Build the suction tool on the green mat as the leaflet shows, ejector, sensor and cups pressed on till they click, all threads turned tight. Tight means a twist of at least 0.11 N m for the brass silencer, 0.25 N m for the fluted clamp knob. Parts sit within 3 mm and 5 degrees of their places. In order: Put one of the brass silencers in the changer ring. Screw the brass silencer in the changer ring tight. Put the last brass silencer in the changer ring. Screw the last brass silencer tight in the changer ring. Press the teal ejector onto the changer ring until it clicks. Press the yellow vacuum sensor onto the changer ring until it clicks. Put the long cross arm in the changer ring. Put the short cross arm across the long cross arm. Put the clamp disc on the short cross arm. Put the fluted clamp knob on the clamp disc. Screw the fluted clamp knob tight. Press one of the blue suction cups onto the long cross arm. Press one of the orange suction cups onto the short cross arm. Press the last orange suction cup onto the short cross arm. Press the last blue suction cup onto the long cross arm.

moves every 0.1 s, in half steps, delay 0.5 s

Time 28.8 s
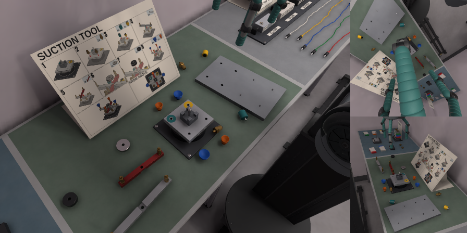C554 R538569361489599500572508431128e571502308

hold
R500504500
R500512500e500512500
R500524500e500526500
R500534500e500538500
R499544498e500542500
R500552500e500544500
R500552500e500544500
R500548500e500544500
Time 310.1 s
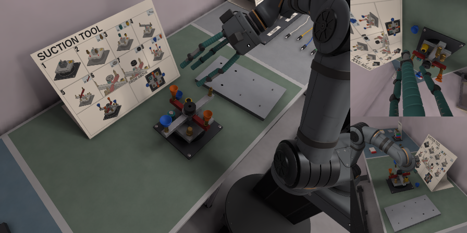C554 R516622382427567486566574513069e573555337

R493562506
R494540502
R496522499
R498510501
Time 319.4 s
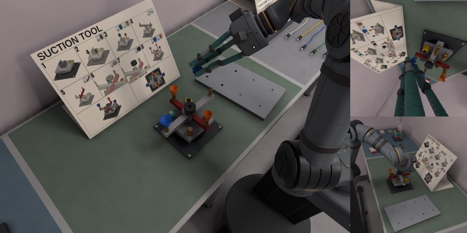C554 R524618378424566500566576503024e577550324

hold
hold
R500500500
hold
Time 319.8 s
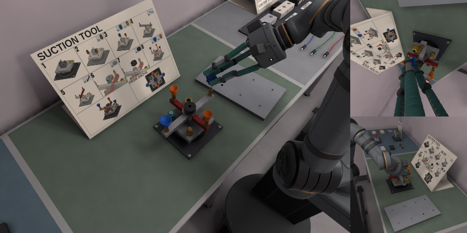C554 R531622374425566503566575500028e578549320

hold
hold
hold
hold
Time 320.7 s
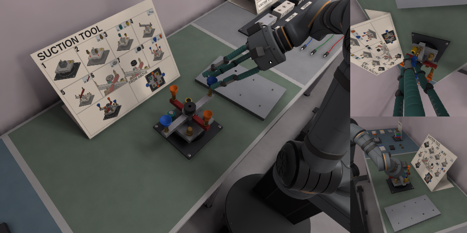C554 R531623374425566503566575499036e578549320

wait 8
R500502500
R501504502
R501508502
R501510502498500499500
R500510500
R498510501
R500510500
R498510501
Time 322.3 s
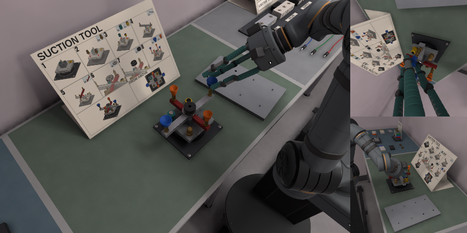C554 R531624374425566502566575499036e579549321

R498510501
hold
hold
hold
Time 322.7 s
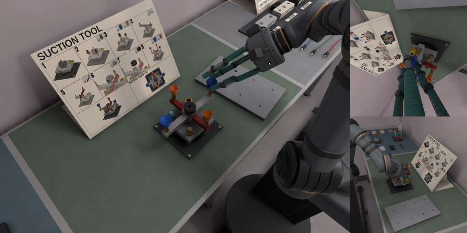C554 R531625374425566502566575499036e579550322

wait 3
R498510501500500500500
R498512501
R498514501499500502500
R498516501499498502500
R498518501
R498512501498500501500
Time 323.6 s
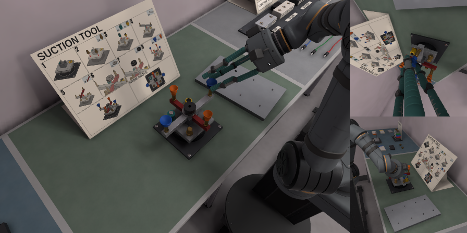C554 R531625374425566502566575499036e579550322

hold
hold
hold
hold
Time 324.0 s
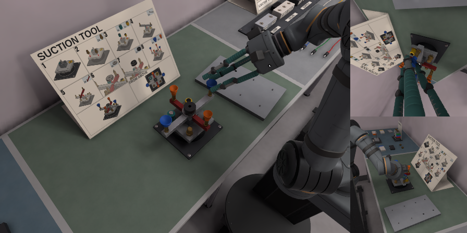C554 R531626374423564501564577498036e579550324

hold
R498508501
R498506501
R500502500
R500498500
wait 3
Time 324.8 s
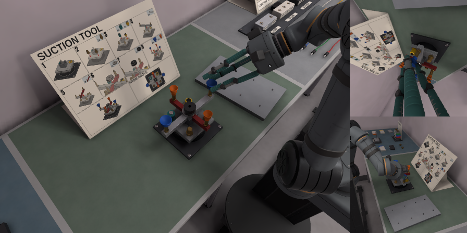C554 R531626374423564501564577498036e579550324

hold
hold
hold
R500500500500500500510
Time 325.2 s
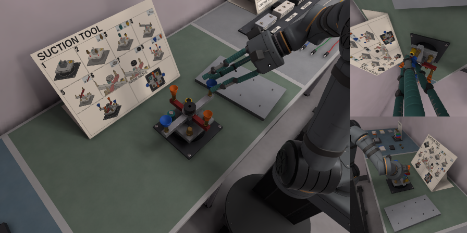C554 R531626374423564501564577498036e579550324

hold
hold
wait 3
R502494499
R504486501
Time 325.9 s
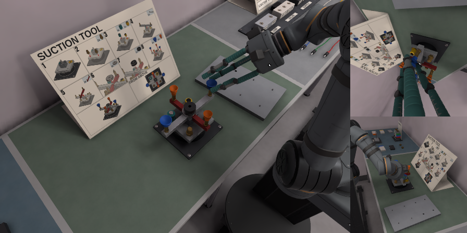C554 R531626374423564501564577498046e579550324

R507474502496504501500
R507464502489510499500
R505460505476520496500
R503462510465530495540
R500468515453542495540
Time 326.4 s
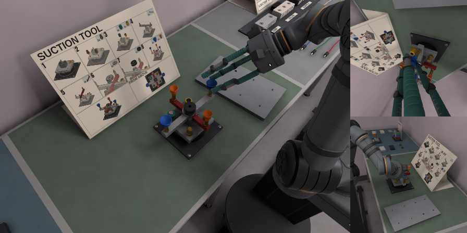C554 R531625374423564501564576498046e579550323

R498472515446550492540
R496474516443554491540
R496474516443556491540
R496474516444558493533
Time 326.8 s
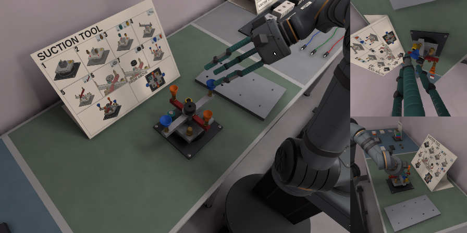C554 R533616376426567501564571470048e578549320

R496474516444560493500
R498474515446560492500
R498474515448560492500
R496474516450562491500
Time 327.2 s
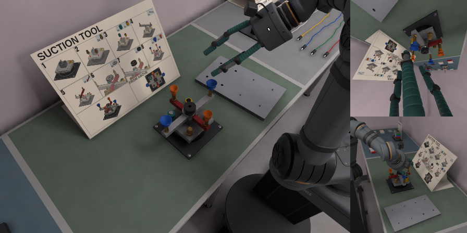C554 R532611379431572501549548427076e576548321

R497474518452562493500
R496476516457558494500
R498480513463550494500
R498486509474536495500
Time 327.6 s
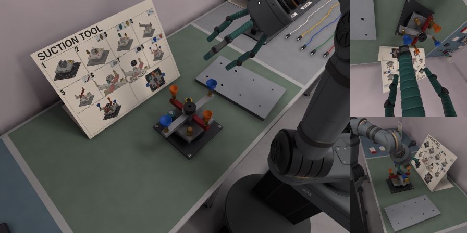C554 R532605382436577501511510401100e575548323

R499492504483522499500
R501498502492510500500
R501500502
hold
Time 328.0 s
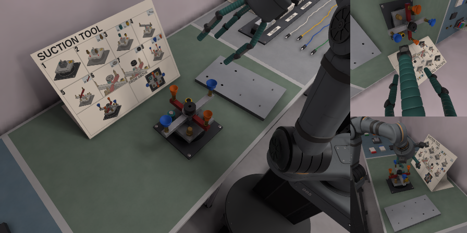C554 R531600385442582501465476409100e574548326

hold
hold
hold
hold
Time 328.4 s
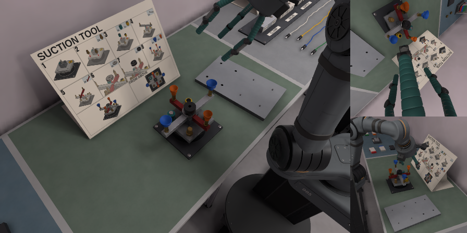C554 R531599386443582501458472414100e574548328

hold
hold
hold
hold
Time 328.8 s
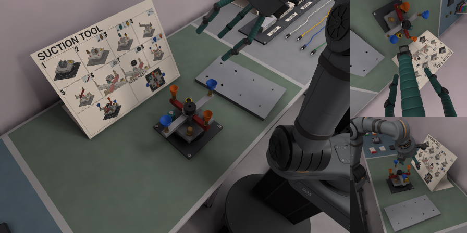C554 R531599386443582501459472413100e574548328

hold
hold
hold
hold
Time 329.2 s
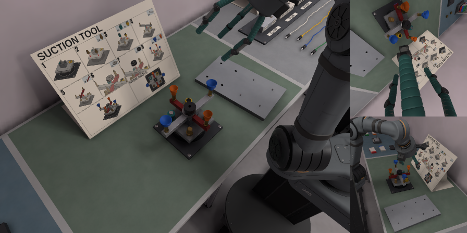C554 R531599386442582501459472413100e574548328

done
